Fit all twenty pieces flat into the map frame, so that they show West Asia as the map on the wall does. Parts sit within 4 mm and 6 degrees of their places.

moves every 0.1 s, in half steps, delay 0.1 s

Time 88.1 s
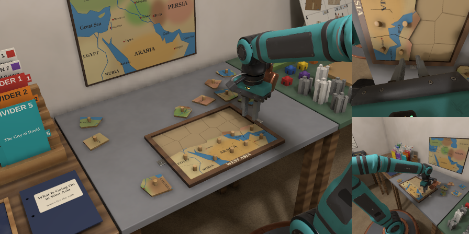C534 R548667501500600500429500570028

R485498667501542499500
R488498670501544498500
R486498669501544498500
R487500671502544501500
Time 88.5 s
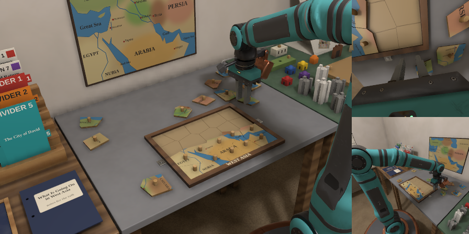C534 R546667526500600499446501584028

R487500669502542501500
R487500669502542501500
R486498669501542498500
R487498668501544498500
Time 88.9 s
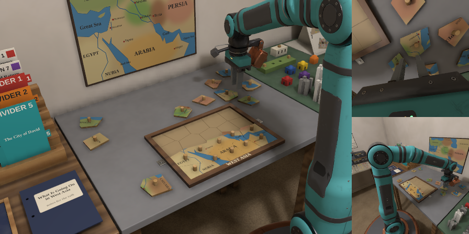C534 R543667553500600499467500594028

R488498670503544499500
R488498668502544500500
R488502657502540500500
R488510636502534500500
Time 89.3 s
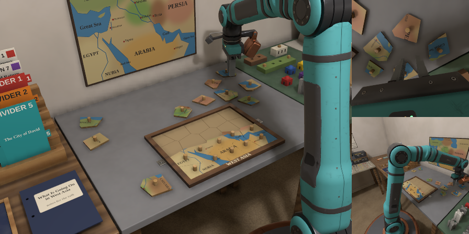C534 R541667579500600499490501599028

R492514604502526500500
R494514570502518500500
R498510540
R499508518
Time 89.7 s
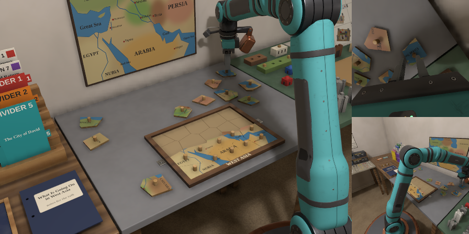C534 R540669596500600500504500600028

R500506506
hold
hold
hold
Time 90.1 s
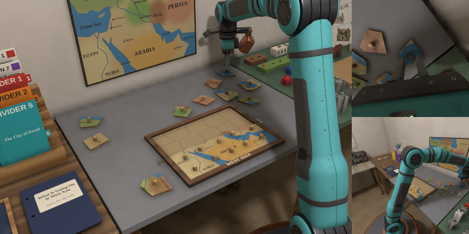C534 R540670597500600500505500600028

hold
R500514500
R500528502
R500534502
R500528500
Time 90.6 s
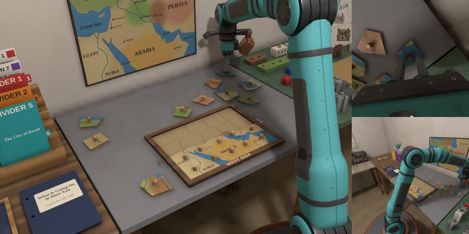C534 R540673598500600500505500600028

R502516498
hold
hold
R500498500500500500472
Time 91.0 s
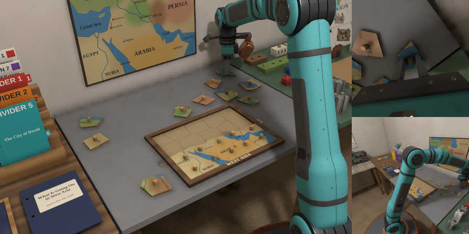C534 R540676598500600500505500600028

R500498500
hold
hold
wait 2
R502470498
